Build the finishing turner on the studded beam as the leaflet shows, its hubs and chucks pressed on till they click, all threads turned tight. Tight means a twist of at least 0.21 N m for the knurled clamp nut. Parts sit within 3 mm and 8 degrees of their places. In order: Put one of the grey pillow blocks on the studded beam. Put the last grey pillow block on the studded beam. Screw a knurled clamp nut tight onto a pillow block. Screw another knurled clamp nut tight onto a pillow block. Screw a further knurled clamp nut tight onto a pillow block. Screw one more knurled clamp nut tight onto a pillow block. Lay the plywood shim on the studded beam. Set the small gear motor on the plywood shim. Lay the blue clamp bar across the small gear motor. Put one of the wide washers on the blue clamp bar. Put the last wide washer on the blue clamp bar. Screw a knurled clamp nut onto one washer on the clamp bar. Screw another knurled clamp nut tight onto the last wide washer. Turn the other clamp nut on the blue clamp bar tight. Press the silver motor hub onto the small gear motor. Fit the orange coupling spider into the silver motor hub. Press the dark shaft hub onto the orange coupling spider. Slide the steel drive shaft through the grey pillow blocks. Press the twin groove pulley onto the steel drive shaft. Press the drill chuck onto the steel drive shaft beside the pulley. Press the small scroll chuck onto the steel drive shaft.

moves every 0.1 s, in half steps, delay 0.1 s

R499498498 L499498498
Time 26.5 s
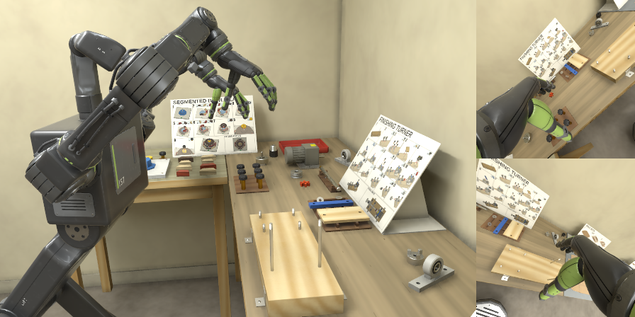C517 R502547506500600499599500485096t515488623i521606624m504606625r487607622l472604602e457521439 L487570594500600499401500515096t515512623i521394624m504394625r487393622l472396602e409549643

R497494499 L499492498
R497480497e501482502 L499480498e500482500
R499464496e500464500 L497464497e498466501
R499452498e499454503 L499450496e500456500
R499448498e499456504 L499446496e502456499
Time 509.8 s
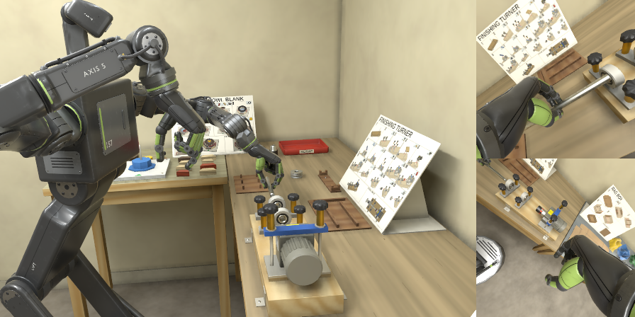C517 R465562447467594497594533508026t515518624i515575626m507544574r490540566l478539560e396532408 L519623568500599485400500498009t515466624i524442625m506442624r490457556l478458551e461574645

L500502513494502500500
hold
hold
hold
hold
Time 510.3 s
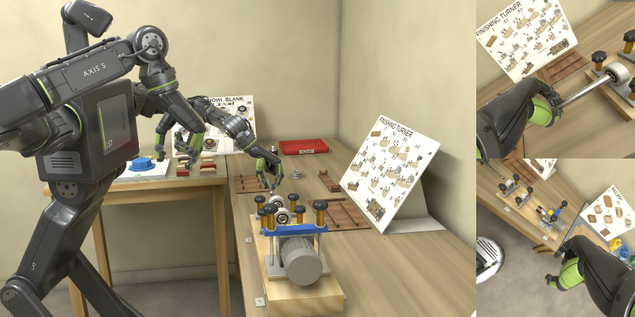C517 R465562447467594497594533508026t515518624i515575626m507544574r490540566l478539560e397532408 L520625571500598480400500499009t515466624i524442625m506442624r490457556l478458551e458574648

L498496501
L499500498
L501504497
L501504497
L503504497
L503506495
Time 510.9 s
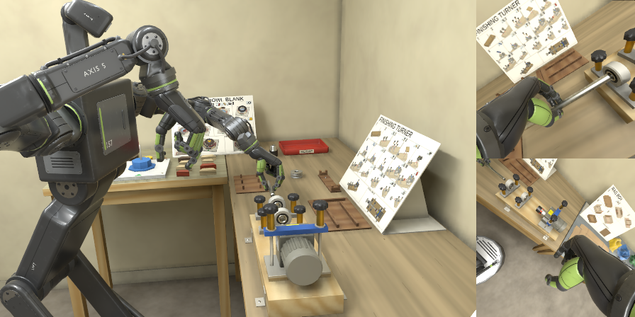C517 R465562447467594497594533508026t515518624i515575626m507544574r490540566l478539560e397532408 L521626570500598480400500499009t515466624i524442625m506442624r490457556l478458551e459574647

L501506496
L501506497
L503506497
L503506497
L501504497
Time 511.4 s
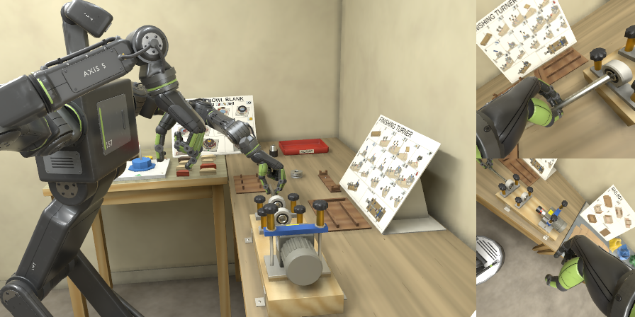C517 R465562447467594497594533508026t515518624i515575626m507544574r490540566l478539560e397532408 L522629569500598480400500499009t515466624i524442625m506442624r490457556l478458551e460576646

L501504497
L503502495
L500500494
L498498494
L498496494
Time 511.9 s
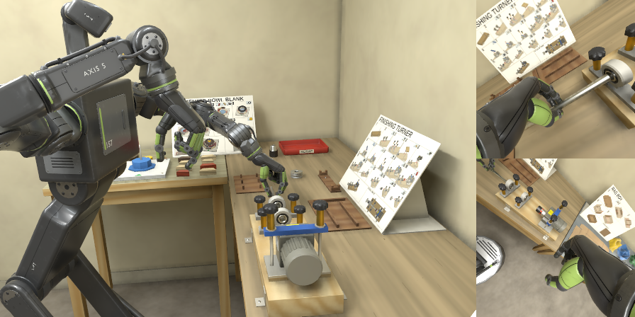C517 R465562447467594497594533508026t515518624i515575626m507544574r490540566l478539560e397532408 L523631567500598480400500499009t515466624i524442625m506442624r490457556l478458551e460577644

L498494494
L498494494
L498494492
L498494492
L498492492
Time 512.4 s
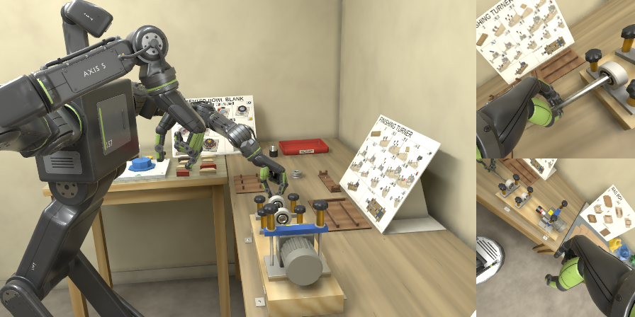C517 R465562447467594497594533508026t515518624i515575626m507544574r490540566l478539560e397532408 L523631565500598480400500499009t515466624i524442625m506442624r490457556l478458551e461578643

L498492492
L498494492
L498496501500500500500
hold
hold
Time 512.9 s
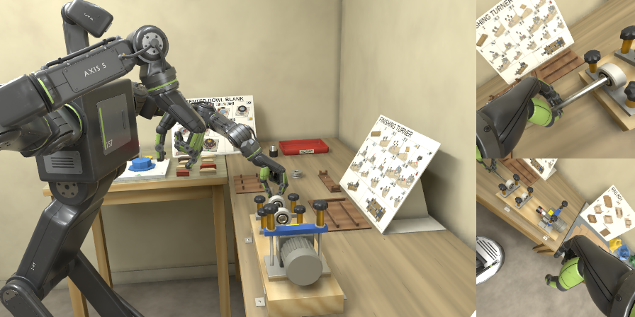C517 R465561448467594497594533508026t515518624i515575626m507544574r490540566l478539560e397532408 L523630565500598480400500499009t515466624i524442625m506442624r490457556l478458551e462578642

hold
hold
hold
L498494492502500499500
L497490484504498501500
L495486472506496500500
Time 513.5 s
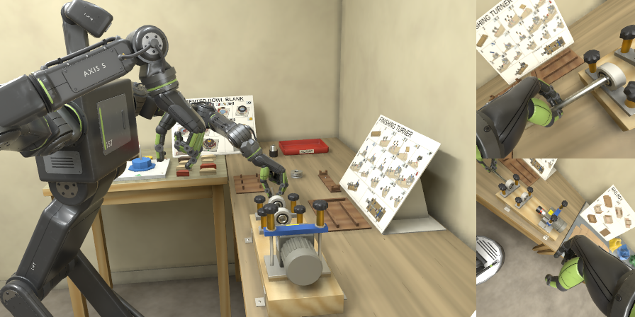C517 R465561448467594497594533508026t515518624i515575626m507544574r490540566l478539560e397532408 L523630565500598482400499498009t514466624i523442625m506442625r490457556l478458551e462578642

L496484459508496500500
L493482450510498499500
L493480444510498499500
L493480444509498501500
L492482448509498501500t511474489i497516493m500512494
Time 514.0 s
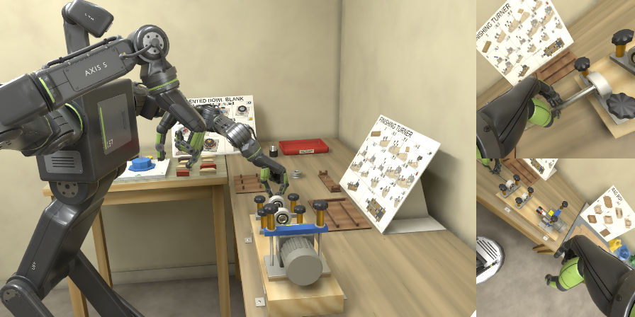C517 R465561448467594496594533508026t515518624i515575626m507544574r490540566l478539560e397532408 L522627556500600491400500494000t512457621i523447624m505446622r490457556l478458551e469580633

L492494461511496501500t504489496i499507498m500504499
L492496467511496503500t502496499i500504499m500501500r500500501l501500501
L492500475509498503500t501507504i501495501m501499503r500503510l501503509
L492498482507498502500t501505504m501500502
L493498490t501508503m501502502
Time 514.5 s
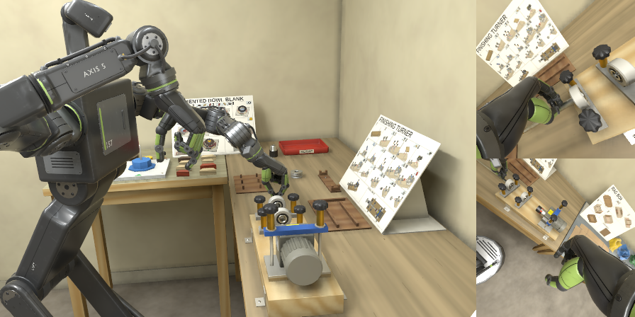C517 R465562447467594497594533508026t515518624i515575626m507544574r490540566l478539560e397532408 L522624547499600500400499490000t515458623i523444625m506446625r490460564l479461558e476580619

L494504495502500499500t500503501m500502501
L496506501t501490497i499505499m499504498r500499499l500500499
Lt502478491i498510497m499508495r500500497l501500497
Lt503474488i498512495m499511493r500500497
Lt502482492i499509497m499508496r500500497l501499497
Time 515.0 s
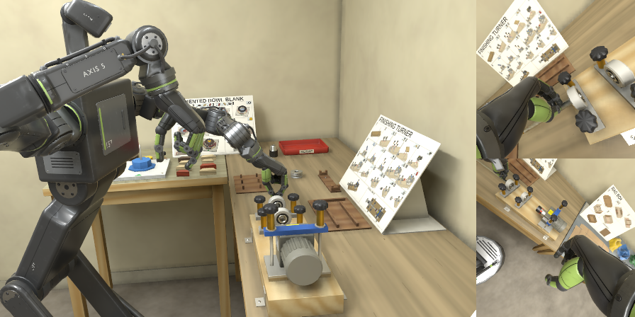C517 R465562447467594497594533508026t515518624i515575626m507544574r490540566l478539560e396532408 L522624546500600500400500490000t516455622i523446625m506449624r490460564l479461557e476580618

L499498503500500500500t501489495i499506498m500504498r500500497
Lt500495498i499504499m500501500l500500498
Lt500501500i499501499m501499500r500499498l500499499
Lt500499500r500499500
Lm500501500r500499501l500500501
L497496503m500501500
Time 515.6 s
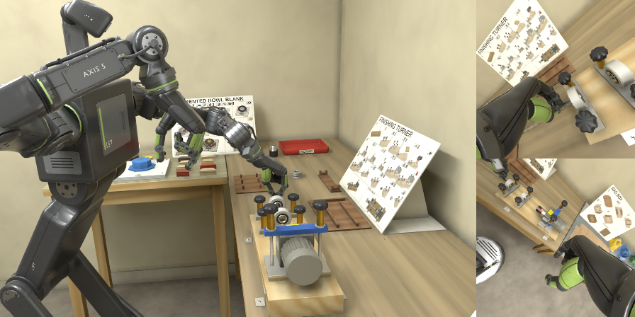C517 R465562447467594497594533508026t515518624i515575626m507544574r490540566l478539560e397532408 L522624546500600500400500490000t516455623i523445624m506448624r490459560l479460554e476580618

L499490503t499502500i500499500m500498500r500500502l500500502
L499484504t499510501i501494501m500492501r500501503l500500502
L498480513496502499500t499519501i501487501m500484501r500501504
L500482525492502500500l500500502
L499490536489504499500r500500502
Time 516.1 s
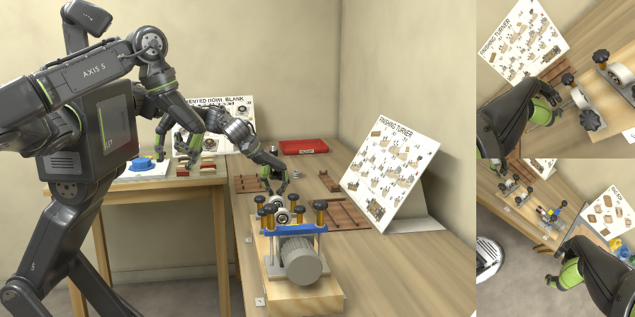C517 R465562447467594497594533508026t515518624i515575626m507544574r490540566l478539560e397532408 L522620548500600498400500491022t515471624i524434625m506434625r490460565l478460558e475579622

L497494539489504499500
L500496540489504499500l500501501
L500498540487504500500t500507500i500494500m500494500
L498502540487506500500
L499504542487506500500m500495500l501500501
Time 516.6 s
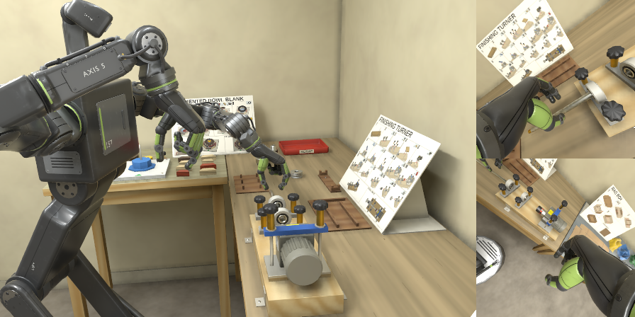C517 R465562447467594497594533508026t515518624i515575626m507544574r490540566l478539560e396532408 L522620557500599488400500495034t515478624i524429625m506429625r490460566l478461559e470578633

L500506540487504500500
L499508538490504501500
L499506532492504500500
L498502521494502500500
L499500511
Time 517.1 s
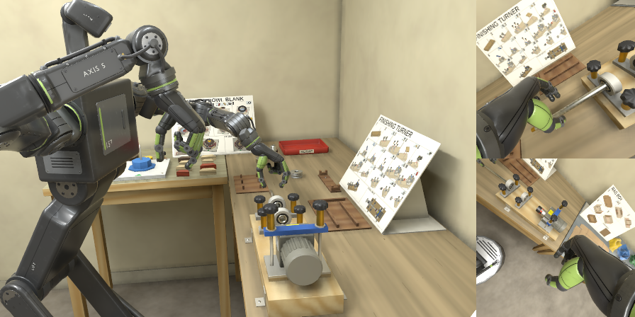C517 R465561447467594497594533508026t515518624i515575626m507544574r490540566l478539560e397532408 L522622567499598479400499499040t515481624i524426625m506426625r490460566l479461560e461577644

hold
hold
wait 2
L497502499t500499500i500501500m500501500
L496508495t501492499i499505499m500504499r500500499l500500499
L497518490t500497501i500503500m500503500r499500500l500500499
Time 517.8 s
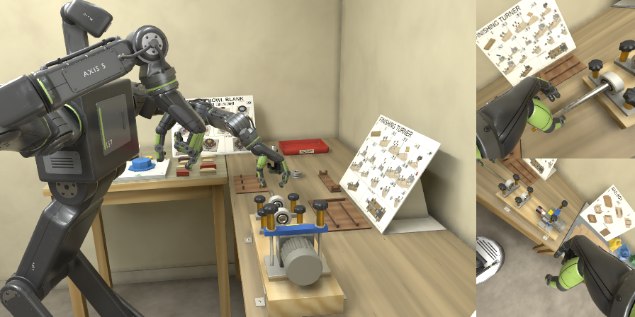C517 R465562447467594497594533508026t515518624i515575626m507544574r490540566l478539560e397532408 L522622567500598478400499500040t515481624i524426625m506426625r490460566l479461560e460577645

L498522488t500493499i499504499m500504499r500500499l500500499e507508489
L498522488500498500500t499499501i500502501m500503501r500500501l500500501e507508489
L500520492t500493498i500504499m500504499r500500499l501500500
L498520494t500501501i500501501m500501501r500500501l500500501
L499514496t501492499i500504499m500504499r500500499l500500499
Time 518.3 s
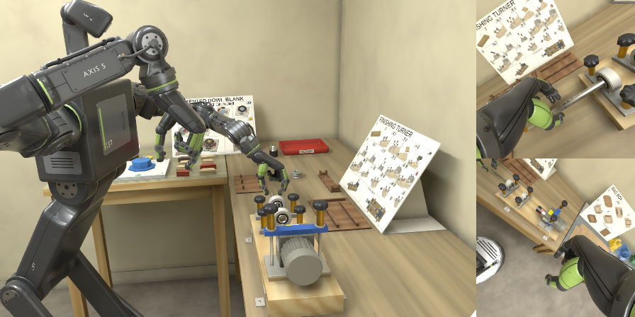C517 R465562447467594497594533508026t515518624i515575626m507544574r490540566l478539560e397532408 L522628564499598478400499499027t515473624i523432625m506432625r490460566l479461560e461579643

L497508499t500503501i500499500m500499500r500500501l500500501
L497504499m500499500l501500500
L498502501
hold
hold
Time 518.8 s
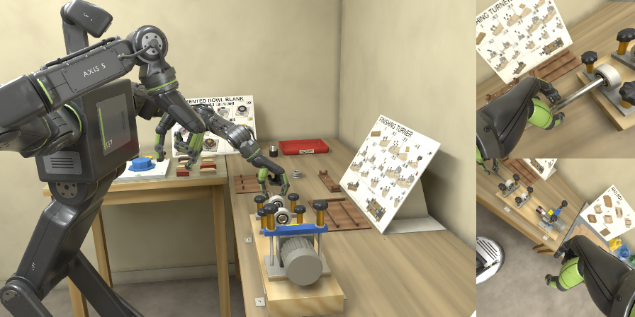C517 R465562447467594497594533508026t515518624i515575626m507544574r490540566l478539560e397532408 L522631563500598478400499499027t515474624i523432625m506432625r490460566l479461560e461581642

Lt500495500i500503500m500504500
hold
Lt500495500i500504500m500505500
Lt500496500i500504500m500504500
Lt500496500m500504500
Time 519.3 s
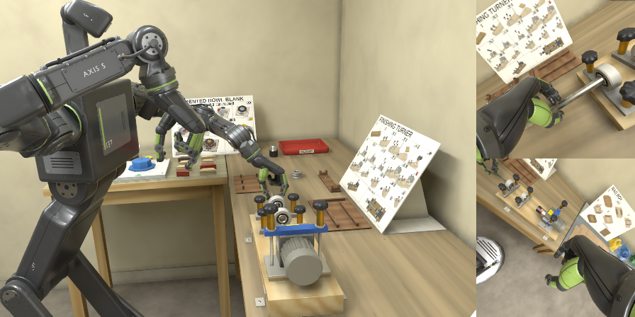C517 R465562447467594497594533508026t515518624i515575626m507544574r490540566l478539560e397532408 L522631563500598478400499499018t515469624i523435625m506437625r490460566l479461560e461581642

Lt500496500i500504500m500505500
Lt500498500i500504500m500505500
Lt500501500i500504500m500499500
Lt500499499i500500501m500501499
Lt501487496i499503498m500506497r500500498l500500499
Lt502477492i498509496m499511495r500500497l500500497
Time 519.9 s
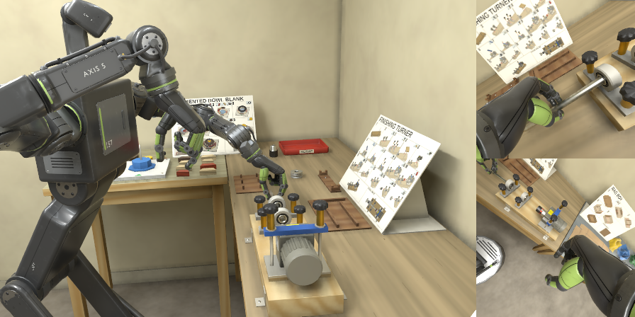C517 R465562447467594497594533508026t515518624i515575626m507544574r490540566l478539560e397532408 L522631563500598478400499499013t515468624i524440626m506440625r490460566l479461560e461581642

Lt503471488i498513494m499514493r500500497
Lt503473489r500500497l501500497
Lm499514494r500500497
Li498512496r500500497l501500498
Lr500500497l500500498
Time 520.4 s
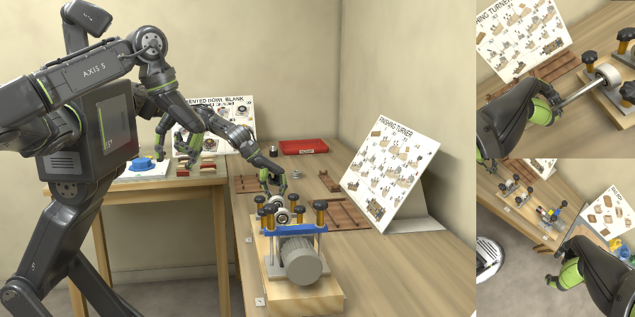C517 R465562447467594497594533508026t515518624i515575626m507544574r490540566l478539560e397532408 L522631563500598478400499499009t515465624i523441625m506441625r490460562l479461556e461581642

hold
Lm500514493r500499497l500500498
hold
hold
Li498512495r499499499l500499499
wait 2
L498496501502500499500r500499499l500499499
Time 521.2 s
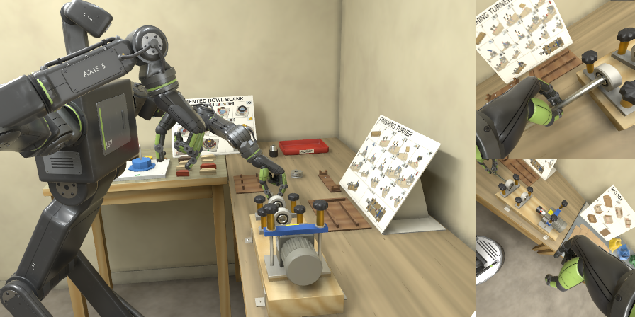C517 R465562447467594497594533508026t515518624i515575626m507544574r490540566l478539560e397532408 L522631563500598478400499499009t515465624i523441625m507441625r490459557l478460552e461581642

L498494501504498501500
L498490501506498500500
L496486501508498500500r500498499
L494484502510498499500
L496482499511496501500
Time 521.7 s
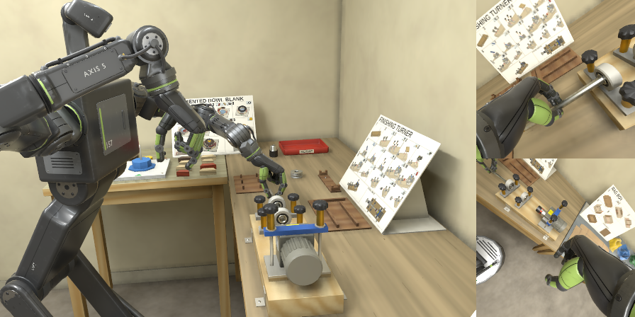C517 R465562447467594497594533508026t515518624i515575626m507544574r490540566l478539560e397532408 L521630564499599484400499497009t515465624i523441625m507441625r490457556l478459551e462580641

L496482499511496501500
L496482499513498500500
L496482499513498500500
L496482499511496501500
L496484499511498501500
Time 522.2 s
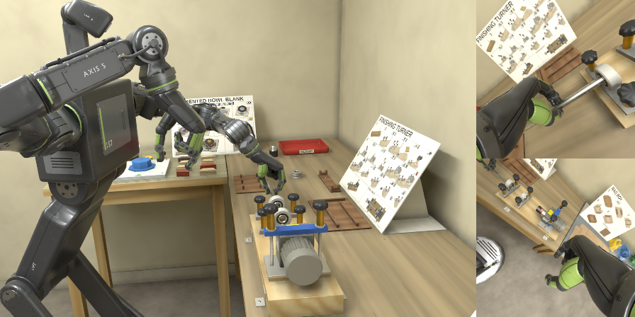C517 R465562447467594497594533508026t515518624i515575626m507544574r490540566l478539560e397532408 L521626564499600496400499493009t515465624i523441625m507441625r490457556l478459551e467579636

L496486499508498500500
L496490499506498500500
hold
L498494501
hold
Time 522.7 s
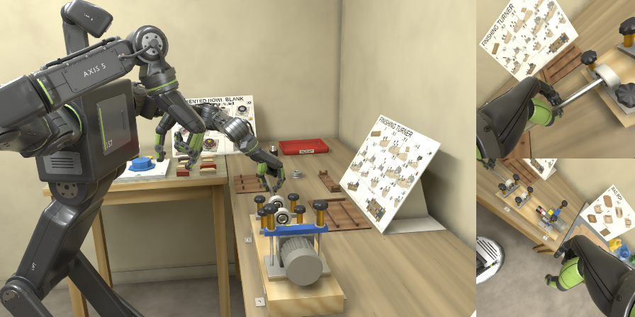C517 R465562447467594497594533508026t515518624i515575626m507544574r490540566l478539560e397532408 L520624564499600501400499492009t515465624i523441625m507441625r490457556l478459551e468579634

hold
L498496501
L499496496
L500498492
L499496490
L499496490
L499496490
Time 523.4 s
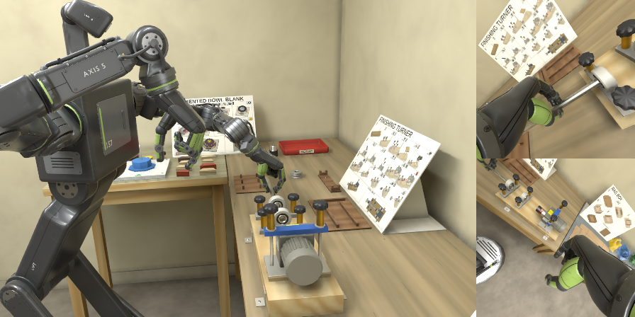C517 R465562447467594497594533508026t515518624i515575626m507544574r490540566l478539560e397532408 L520625562499600501400499493009t515465624i523441625m507441625r490457556l478459551e470579632

L499496490
L499496490
L499496490
L499496490
L499496490
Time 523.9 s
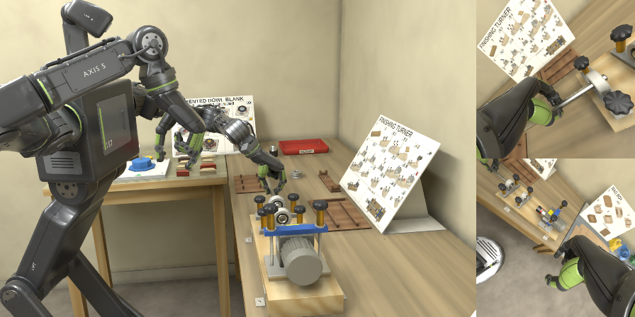C517 R465562447467594497594533508026t515518624i515575626m507544574r490540566l478539560e397532408 L521625559499600501400499493009t515465624i523441625m507441625r490457556l478459551e471580630

L499496490
L499496490
L499494490
L499494490e508494491
L499496490
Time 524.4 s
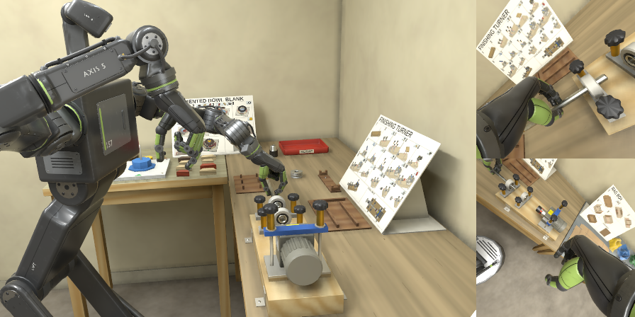C517 R465562447467594497594533508026t515518624i515575626m507544574r490540566l478539560e397532408 L521625556499600501400499492009t515465624i523441625m507441625r490457556l478459551e472581627

L499496490
L497496490i499511496m498515493
L499494490
L500496492
L500496492
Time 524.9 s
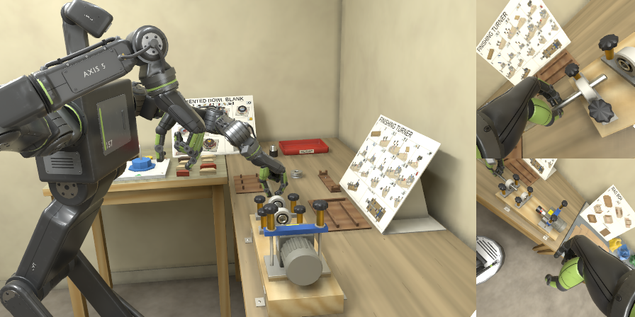C517 R465562447467594497594533508026t515518624i515575626m507544574r490540566l478539560e397532408 L521625552499600501400499493009t515465624i524441625m506441625r490457556l478459551e473580624

L499496490
L499496490
L499496490
L499496490
L499494490
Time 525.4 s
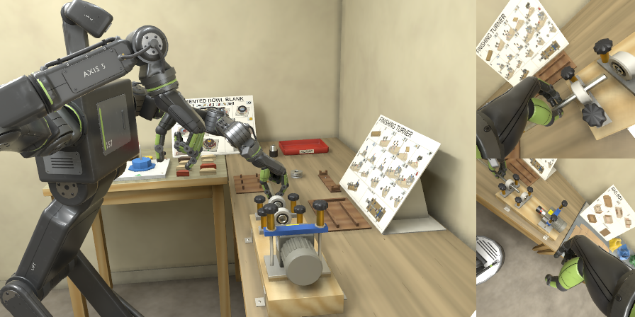C517 R465562447467594497594533508026t515518624i515575626m507544574r490540566l478539560e397532408 L521625549499600501400499493009t515465624i524441625m506441625r490457556l478459551e475581621

L500494492
L500496492
L499496490
L497496490
L497496490
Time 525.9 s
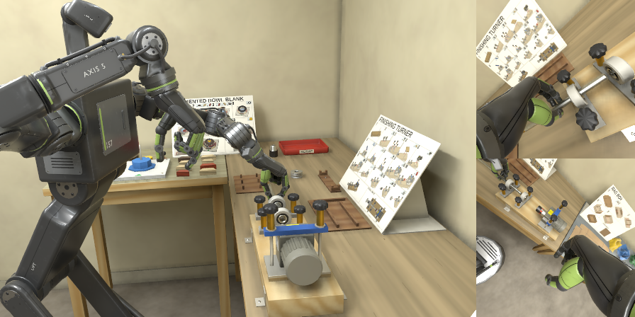C517 R465562447467594497594533508026t515518624i515575626m507544574r490540566l478539560e397532408 L521625546499600501400499493009t515465624i524441625m506441625r490457556l478459551e476581618

L500496492
L500496492
L499496490
L499496490
L499494490
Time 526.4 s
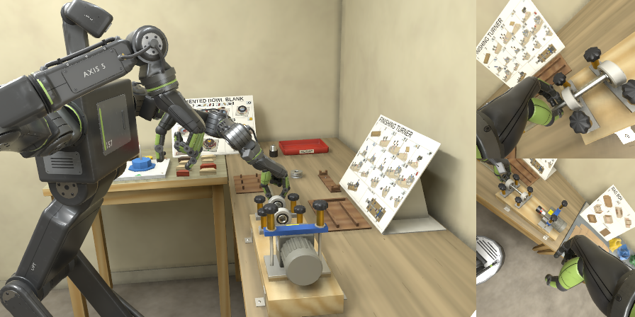C517 R465562447467594497594533508026t515518624i515575626m507544574r490540566l478539560e396532408 L521625543499600501400499492009t515465624i524441625m506441625r490457556l478459551e476582616

hold
hold
hold
L499496503t502477491i498509497m500512494
L498498501t501490497i499504499m500505498
Lt500501500i500499500m500499500
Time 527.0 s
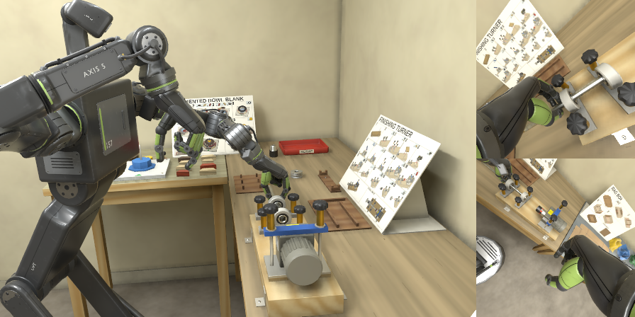C517 R465562447467594497594533508026t515518624i515575626m507544574r490540566l478539560e396532408 L522625542499600501400499493009t515465624i524441625m506441625r490457556l478459551e477582614

L499498503t500503500i500497500m499498500
L498498513t500504500i500496500m499496500
L496498528t500510500i500490500m500490500r500502504l500500502
L494500548t500508500i500493500m501492500l500501503
L494500561t500505500r500502507l501502506e483488552
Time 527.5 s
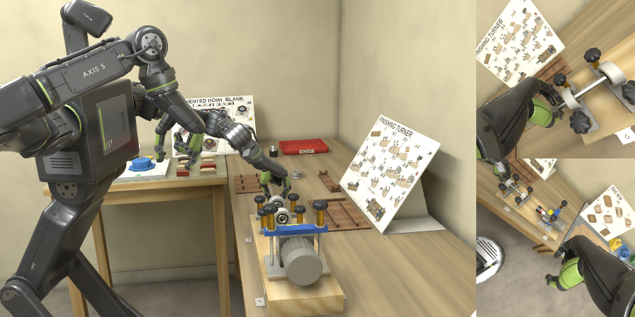C517 R465562447467594497594533508026t515518624i515575626m507544574r490540566l478539560e397532408 L521625546499600501400499493026t515473625i524433625m506433626r490458558l478459552e475582619

L495500564r500500504
L495500564r500500504l500500503
L493500565l500500502
L494498563r500500502
L495500552
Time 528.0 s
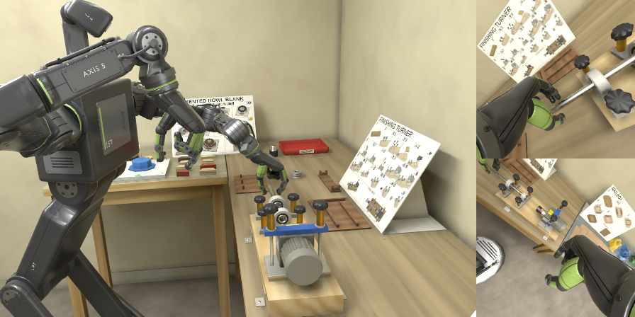C517 R465562447467594497594533508026t515518624i515575626m507544574r490540566l478539560e396532408 L520625561499600501400499492031t515476624i524431625m506430626r490459564l478460558e470579632

L497500539r500501501l501500501
L498498520r500501501
L498498507
hold
Lt500494500i500504500m500506500
hold
